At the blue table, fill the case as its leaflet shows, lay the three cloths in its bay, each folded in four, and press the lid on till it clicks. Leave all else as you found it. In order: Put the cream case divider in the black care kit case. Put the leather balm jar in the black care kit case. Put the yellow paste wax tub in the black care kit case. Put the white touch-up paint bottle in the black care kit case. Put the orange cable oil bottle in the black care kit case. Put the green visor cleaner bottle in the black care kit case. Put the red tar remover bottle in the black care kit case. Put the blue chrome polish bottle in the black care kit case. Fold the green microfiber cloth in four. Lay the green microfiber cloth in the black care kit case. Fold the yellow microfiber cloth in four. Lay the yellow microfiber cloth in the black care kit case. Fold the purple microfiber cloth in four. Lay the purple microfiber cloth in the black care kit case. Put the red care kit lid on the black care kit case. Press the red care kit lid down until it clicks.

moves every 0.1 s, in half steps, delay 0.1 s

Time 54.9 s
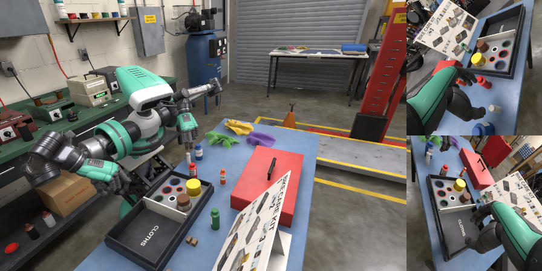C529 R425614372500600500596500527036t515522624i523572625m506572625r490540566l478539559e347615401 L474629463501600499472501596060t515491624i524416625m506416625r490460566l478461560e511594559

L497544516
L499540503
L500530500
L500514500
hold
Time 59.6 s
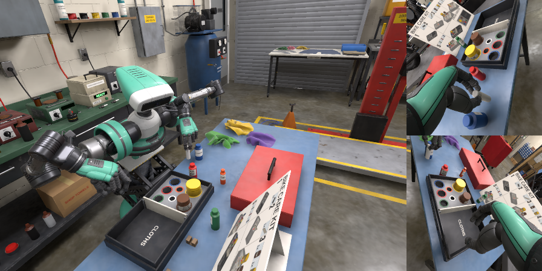C529 R425614372500600500596500527036t515522624i523572625m506572625r490540566l478539559e347615401 L473635468500600500473500596009t515466624i524441625m505441625r490458556l478458551e512598563

L493442475
L490458457
L488476438499502498500
L485488425
L482496417497502499500e481482426
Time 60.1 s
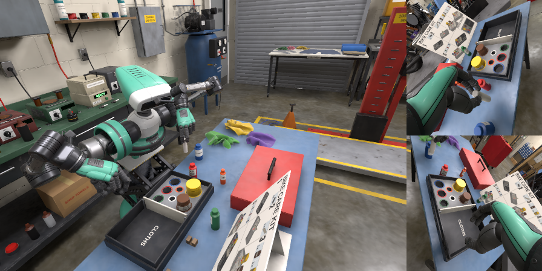C529 R425614372500600500596500527036t515522624i523572625m506572625r490540566l478539559e347615401 L471622459501600500474500596009t515466624i524441625m505441625r490458556l478458551e509591554

L482500415i498507497r500499500
L482500417497500497500
L482500415497500497500
L482500415
L482500415497502497500e464496432
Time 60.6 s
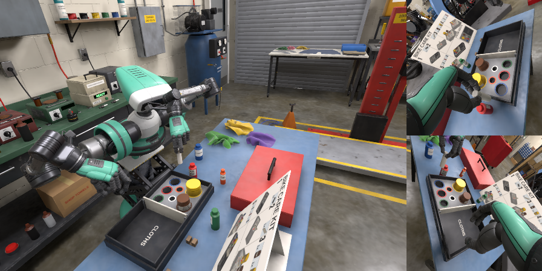C529 R425614372500600500596500527036t515522624i523572625m506572625r490540566l478539559e347615401 L467622436502600499475501597009t515466624i524441625m505441625r490457556l478458551e503587533

L482500415e459496434
L482500417495502498500e457502435
L484502421e458510439
L487504430e459508445
L489512447497500499500e470512460
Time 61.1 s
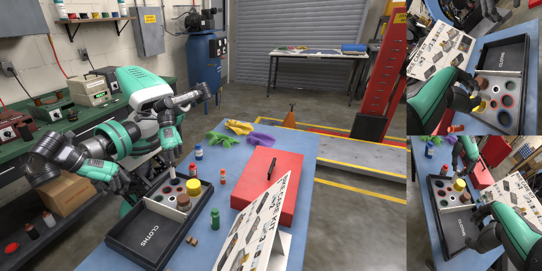C529 R425615372500600500596500527036t515522624i523572625m506572625r490540566l478539559e347615401 L462622414504600498476503597009t515466624i524441625m505441625r490457556l478458551e492588514

L493524462e484516474
L496536478497500499500
L500540489
L499540498
L500536500
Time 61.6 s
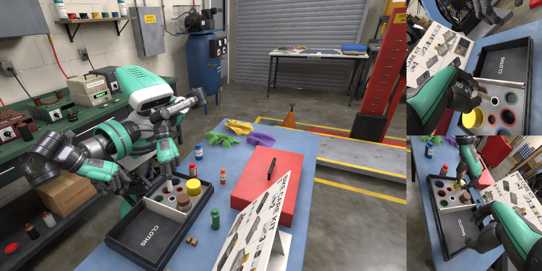C529 R425614372500600500596500527036t515522624i523572625m506572625r490540566l478539559e347615401 L460629404505600497477504597009t515466624i524441625m505441625r490457556l478458551e487592507

L500530500
L501524502
L501516502
L500510500
L500506500
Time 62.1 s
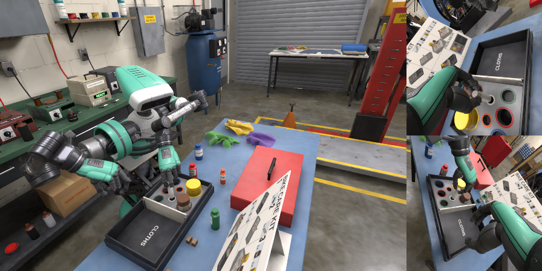C529 R425614372500600500596500527036t515522624i523572625m506572625r490540566l478539559e347615401 L460637404505600496476504597009t515466624i524441625m505441625r490457556l478458551e489595507

hold
hold
hold
L501500502
L501502502
L501504502
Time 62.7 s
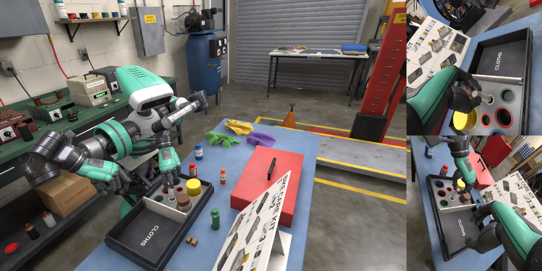C529 R425614372500600500596500527036t515522624i523572625m506572625r490540566l478539559e347615401 L460638404505600496476504597009t515466624i524441625m505441625r490457556l478458551e490595507

L499504503
L499506503
L500506500
L500506500e498496501
L500506500
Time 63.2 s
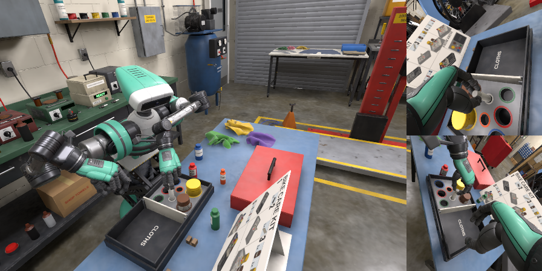C529 R425614372500600500596500527036t515522624i523572625m506572625r490540566l478539559e347615401 L460640404505600496476504597009t515466624i524441625m505441625r490457556l478458551e490596507

L500506500
L500506500
hold
hold
hold
L499504503
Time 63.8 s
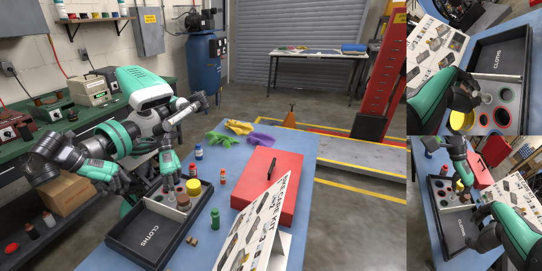C529 R425614372500600500596500527036t515522624i523572625m506572625r490540566l478539559e347615401 L460641404505600497476504597009t515466624i524441625m505441625r490457556l478458551e490595507

L501510502
L500514500
L500512500
L498512501t500488496m501507496
L500512500e506514498
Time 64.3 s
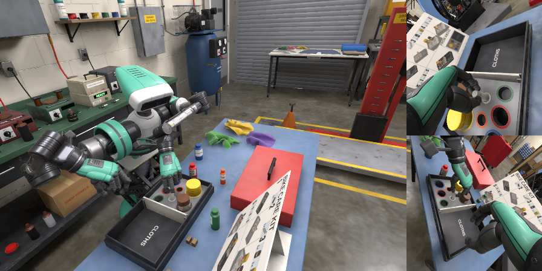C529 R425614372500600500596500527036t515522624i523572625m506572625r490540566l478539559e347615401 L460644404505600496477504597009t515466624i524441625m505441625r490457556l478458551e491596507

L500510500e508518497
Le508516497
L498500501
hold
hold
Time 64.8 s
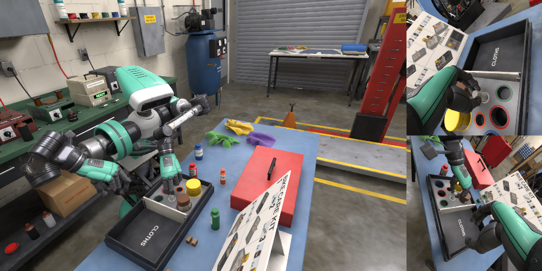C529 R425614372500600500596500527036t515522624i523572625m506572625r490540566l478539559e347615401 L460646404505600496476505597010t515466624i524442625m507441625r490457556l478458551e492600506

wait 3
L501502502t502487496m499507497
hold
L500502500
hold
L500502500
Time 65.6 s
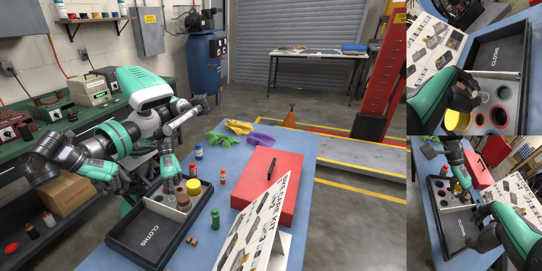C529 R425614372500600500596500527036t515522624i523572625m506572625r490540566l478539559e347615401 L460646405505600496476505597009t515466624i524442625m506441625r490457556l478458551e492600506

hold
L500500500t501494498i499504499m500504499
L500498500t500501500i500501500m500501500
L500496500i500499500m500499500
Lt500501500i500498500m500498500
Lt500501500i500497500m500497500
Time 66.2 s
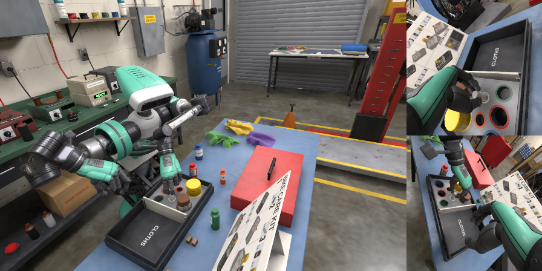C529 R425614372500600500596500527036t515522624i523572625m506572625r490540566l478539559e347615401 L460646404505600497476504597012t515468624i524441625m506441625r490457556l478458551e492600506

Lt500502500i500497500m500497500
Lt500507500i500492500m500493500r500502503l500501503
Lm500493500r500503504
Lr500502507l501502506
hold
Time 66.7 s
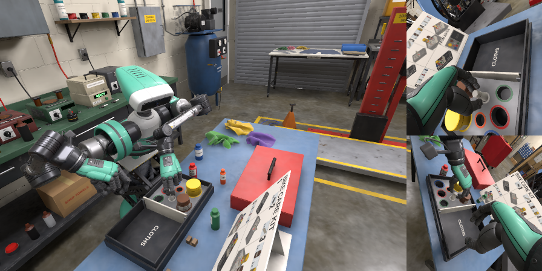C529 R425614372500600500596500527036t515522624i523572625m506572625r490540566l478539559e347615401 L460645404505600497476504597025t515473624i524433625m506433625r490459558l478459553e492600506

Lr500500504l500500503
L501494502t500505500i500495500m500496500l500500502
L499484503r500500502l500500502
L498468501r500500502
L498454501
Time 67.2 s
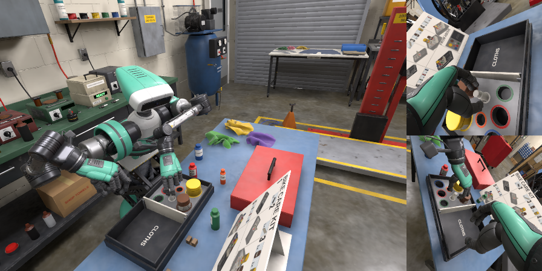C529 R425614372500600500596500527036t515522624i523572625m506572625r490540566l478539559e347615401 L460644405505600497476504597035t515478624i524428625m506428625r490460564l478460558e492599506

L505444502l500501501
L514438508
L532448518
L553466528501502502500e528490535
L571482536
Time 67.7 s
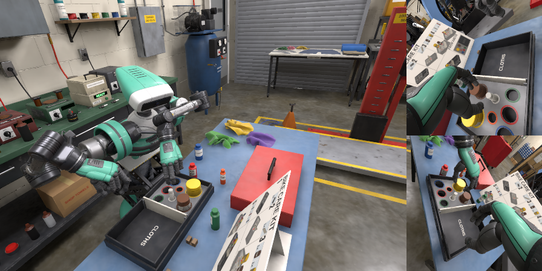C529 R425614372500600500596500527036t515522624i523572625m506572625r490540566l478539559e347615401 L463630406505600496476505597038t515480624i524427625m506427625r490460566l478461560e492595509

L580492543503502501500
L582500544503504503500
L584500544
L584500544503502501500e535512555
L582498544503502501500
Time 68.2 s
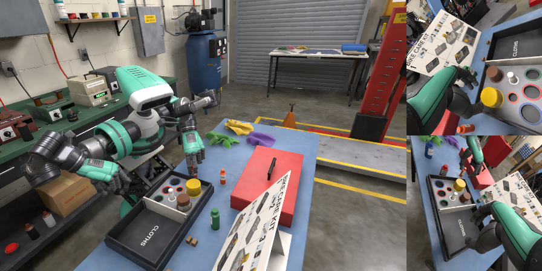C529 R425614372500600500596500527036t515522624i523572625m506572625r490540566l478539559e347615401 L484628417502600498479503598038t515480624i524427625m506427625r490460566l478461560e503598522

L582498544503502503500
L584500544501502504500
L579504541501504502500
L569512537e518516536
L548524525503502501500e512512526
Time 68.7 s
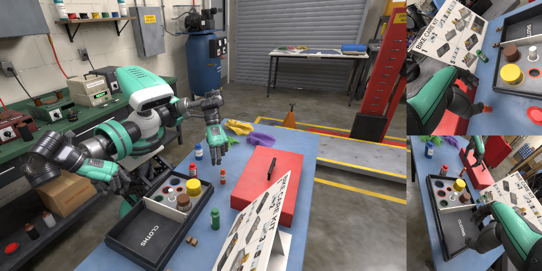C529 R425614372500600500596500527036t515522624i523572625m506572625r490540566l478539559e347615401 L507629429500600499481501598038t515480624i524427625m506427625r490460566l478461560e511603534

L524538513
L508544504
L501534502
L498520501
L498508501
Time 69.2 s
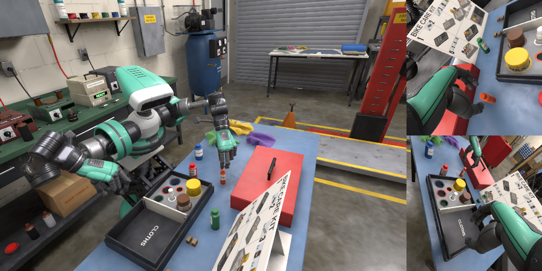C529 R425615372500600500596500527036t515522624i523572625m506572625r490540566l478539559e347615401 L513638433500600500482500598038t515480624i524427625m506427625r490460566l478461560e514607539

hold
hold
hold
L500504500t500499500
L500510500t500494500i499502500m500503500r500500499l501499499
L500518500t500499500i499500500m501500500r499500500l501500500
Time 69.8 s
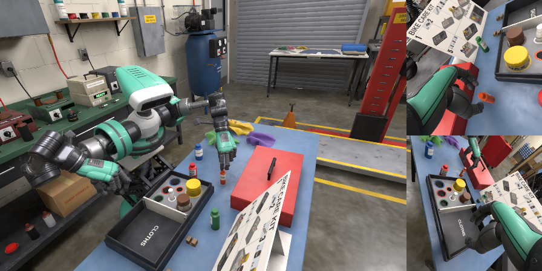C529 R425614372500600500596500527036t515522624i523572625m506572625r490540566l478539559e347615401 L513639432500600500482500598038t515480624i524427625m506427625r490460566l478461560e514608539

L501522502t500494499i500503499m500503499r500500499l500500499
L501526502t500502500i500501500m500499500r500500501l500500501
L502528499
L502528499m500499501
L500524500
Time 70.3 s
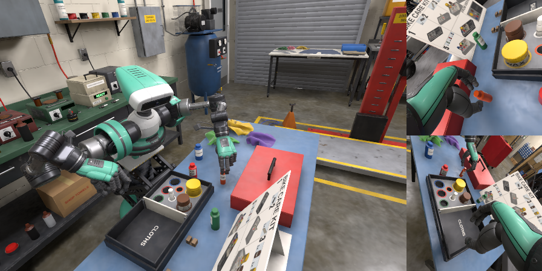C529 R425614372500600500596500527036t515522624i523572625m506572625r490540566l478539559e347615401 L514646432500600500482500598033t515477624i523429625m506428625r490460566l479461560e515611540

L501518502
L501514502e501500502
hold
hold
hold
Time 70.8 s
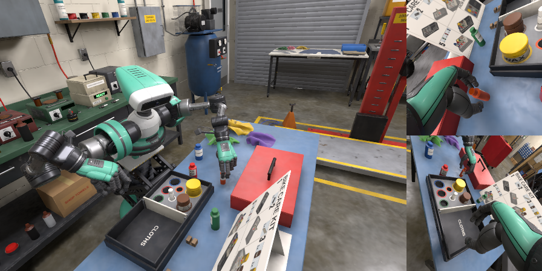C529 R425614372500600500596500527036t515522624i523572625m506572625r490540566l478539559e347615401 L514650433500600500482500598035t515478624i523428625m506428625r490460566l479461560e515612540

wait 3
L498498501
hold
L500498500
hold
hold
Lt500496500i500504500m500505500
hold
Lt500496500i500504500m500506499
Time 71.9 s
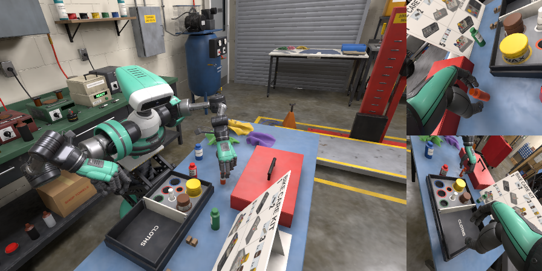C529 R425614372500600500596500527036t515522624i523572625m506572625r490540566l478539559e347615401 L514650433500600500482500598031t515477624i523430625m506430626r490460566l479461560e515612540

Lt500496500i500504500m500506499
Li500504500m500505500
Lt500497500i500504500m500504500
Lt500497500i500504500m500504500
Lt500496500i500504500m500505500
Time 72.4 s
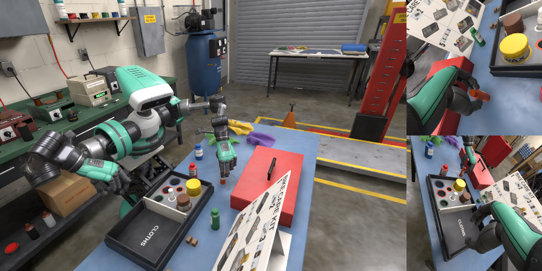C529 R425614372500600500596500527036t515522624i523572625m506572625r490540566l478539559e347615401 L514650433500600500482500598020t515472624i523436625m506438625r490460566l479461560e515612540

Lt500499500i501500500m500501500
Lt500494498i500502499m500502499r500500499l500500499
Lt501488496i499504498m500504497r500500497l500500497
Lt501486496i499506498m500506497l501500497
Lr500500497
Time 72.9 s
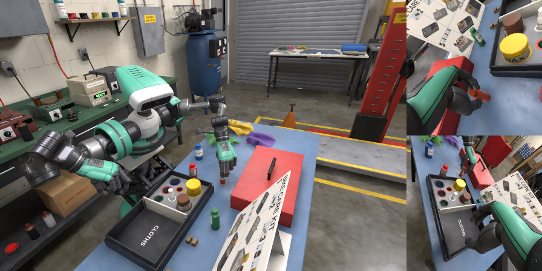C529 R425614372500600500596500527036t515522624i523572625m506572625r490540566l478539559e347615401 L514650433500600500482500598017t515470624i524437625m506439625r490460565l478461558e515612540

Li499507498m500507497r500500497l501499497
hold
Lr500500497
Lm499506498r500500497l500500498
hold
Lr500499497l500500498
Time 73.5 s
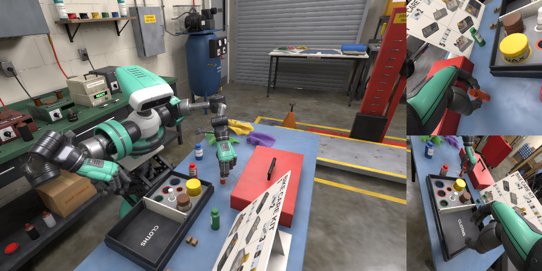C529 R425614372500600500596500527036t515522624i523572625m506572625r490540566l478539559e347615401 L514650433500600500482500598017t515470624i524437625m507439625r490460560l479460554e515612540

hold
hold
L500492500r499499498l500499499
L500484500
L498472501
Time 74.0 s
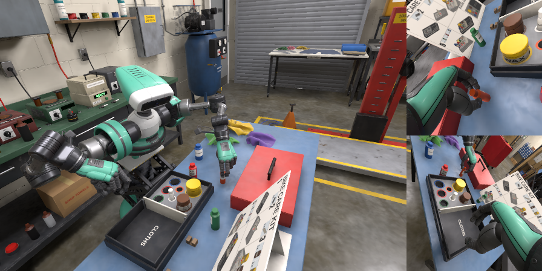C529 R425614372500600500596500527036t515522624i523572625m506572625r490540566l478539559e347615401 L514649432500600500482500598017t515470624i524437625m506439625r490458557l479459552e515612540

L498462501
L500452500
L500442500
L498432501e490470491
L494428500e488464490
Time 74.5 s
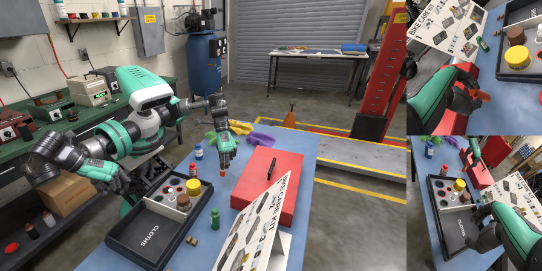C529 R425614372500600500596500527036t515522624i523572625m506572625r490540566l478539559e347615401 L514637432500600500482500598017t515470624i524437625m506439625r490458556l478459552e514609539

L482434496e486468486
L469448490e486472484
L451466482
L437484478
L425492474
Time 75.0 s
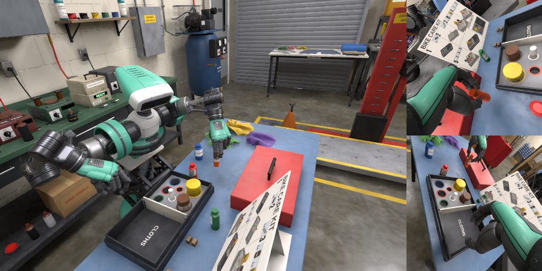C529 R425614372500600500596500527036t515522624i523572625m506572625r490540566l478539559e347615401 L505623430500600500482500598016t515470624i524437625m506439625r490458556l478459552e510600535

L420498474
L420498474
L420500474e477484466
L419500472e472480465
L422500473e472484465
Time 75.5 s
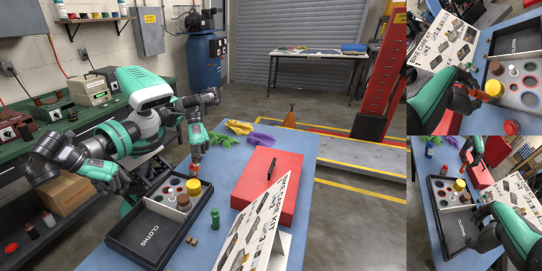C529 R425614372500600500596500527036t515522624i523572625m506572625r490540566l478539559e347615401 L484623422500600500482500598016t515470624i524437625m506439625r490458556l478459552e505597526

L430504477e474486469
L439510480
L457524486
L473532491
L488540496
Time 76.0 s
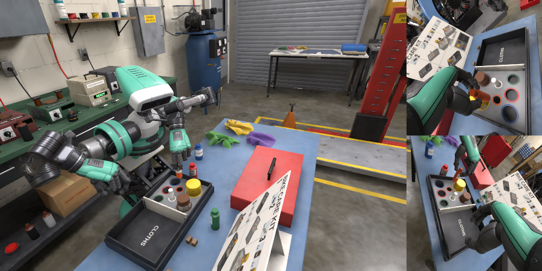C529 R425614372500600500596500527036t515522624i523572625m506572625r490540566l478539559e347615401 L468627417500600500482500598016t515470624i524437625m506439625r490458556l478459552e499594518

L496544499499500503500
L501540502
L501536502
L500528500
L498524501
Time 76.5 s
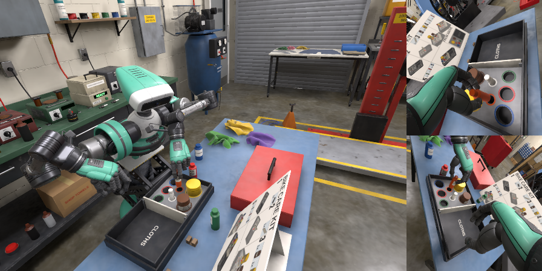C529 R425614372500600500596500527036t515522624i523572625m506572625r490540566l478539559e347615401 L467637417499600500482500598016t515470624i524437625m506439625r490458556l478459552e501598517

L500518500
L500510500
L500504500
hold
hold
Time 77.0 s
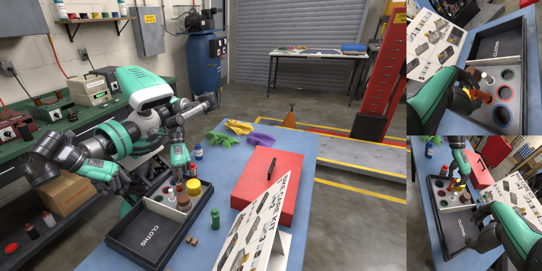C529 R425614372500600500596500527036t515522624i523572625m506572625r490540566l478539559e347615401 L467641416499600500482500598016t515470624i524437625m506439625r490458556l478459552e501600517

hold
L501500502
L501504502
L501506502e499492503
L499506503e498494501
L499504503
L500504500
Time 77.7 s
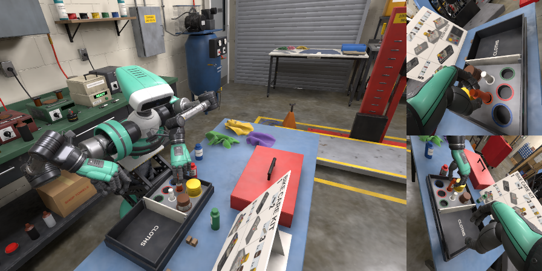C529 R425614372500600500596500527036t515522624i523572625m506572625r490540566l478539559e347615401 L467642417499600500482500598016t515470624i524437625m506439625r490458556l478459552e501600517

L502504499
L500506500
L498506501
L498506501
L500504500
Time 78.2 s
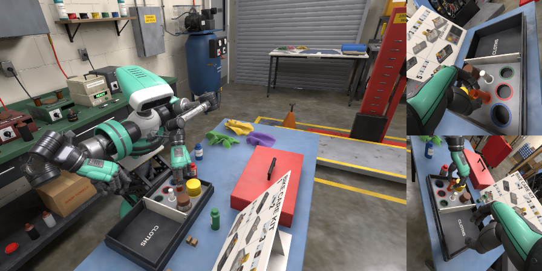C529 R425614372500600500596500527036t515522624i523572625m506572625r490540566l478539559e347615401 L467644417499600500482500598016t515470624i524437625m506439625r490458556l478459552e502601517

hold
hold
hold
L501504502
L501510502
L500512500
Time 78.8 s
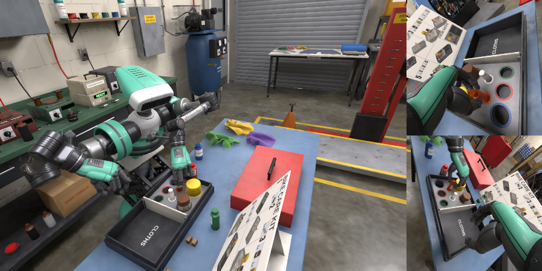C529 R425614372500600500596500527036t515522624i523572625m506572625r490540566l478539559e347615401 L467645417499600500482500598016t515470624i524437625m506439625r490458556l478459552e502601517

L498514501
L498514501
L500512500
L500508500
hold
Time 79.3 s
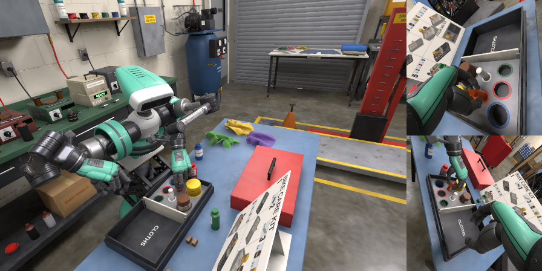C529 R425614372500600500596500527036t515522624i523572625m506572625r490540566l478539559e347615401 L467648417499600500482500598016t515470624i524437625m506439625r490458556l478459552e502603517

hold
Lt500491498i499505499m500505498r500499500l500499499
L500498500t500497499i500502499m500502499l500499500
Lt500501500i500499500m500499500r500501500l500500501
Lt500501500r500501500l500501501
Lt500501500i500498500m500498500
